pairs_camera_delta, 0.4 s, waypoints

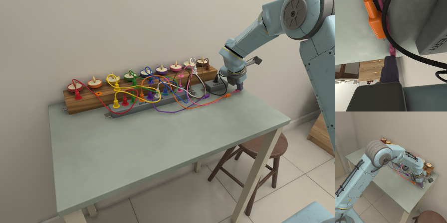R 301 -103 869, 37 54 76, -57 -51 64, 0. Base. Camera 1244, 2 -80 -60

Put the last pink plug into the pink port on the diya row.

position x=+3 y=-2 z=-14 rotation rx=+1.0 ry=+1.1 rz=-2.0 grip=+18 | base forward=+0 left=+0 turn_left=+0.0
